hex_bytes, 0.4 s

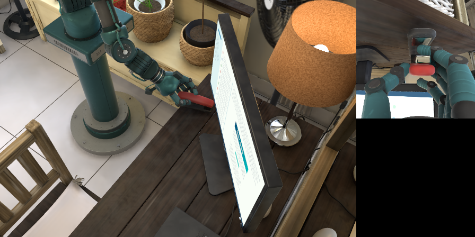R 38 1019 801, 70 71 -8, 11 1 99, 25, tips 0 -18 143, 35 10 143, 12 22 146, -12 29 148, -35 9 143. Camera 1093, 0 82 57, 100 0 0

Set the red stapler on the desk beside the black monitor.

7B88B196A7CB7EC7EAEAA800800800800800800800800800800800800800800800
